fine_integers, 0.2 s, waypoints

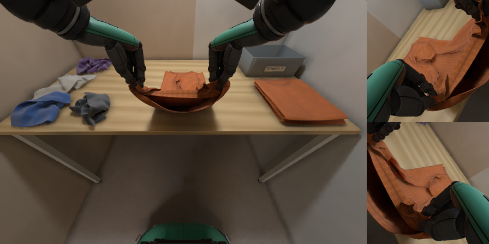R 462 -84 240, 4 2 -100, 86 52 4, 0, tips 15 38 125, 22 53 127, 1 52 125, -13 49 123, -28 49 109. L 459 116 242, 4 -2 -100, -87 50 -4, 0, tips 13 -43 124, 22 -53 126, 1 -53 126, -13 -47 122, -27 -49 109. Base. Head 0 34. Camera 188 0 400, 67 0 -74, 0 -100 0
46198,-8392,24033,15339,27135,547,0,1503,3818,12534,2194,5333,12656,105,5232,12542,-1313,4936,12287,-2791,4875,10879,45911,11569,24247,-15581,26961,-522,0,1286,-4332,12433,2200,-5266,12565,138,-5252,12591,-1255,-4730,12176,-2744,-4935,10946,0,0,0,-7,6014

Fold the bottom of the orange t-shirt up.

44723,-8394,26595,15332,27154,496,23,2189,8506,9673,1790,2488,11147,448,3946,11870,-1265,4733,12198,-2781,4951,10967,44437,11572,26809,-15577,26977,-490,40,2111,-8557,9749,1867,-2904,11344,470,-3891,11860,-1254,-4719,12172,-2744,-4930,10947,-4,-1,0,-14,6012
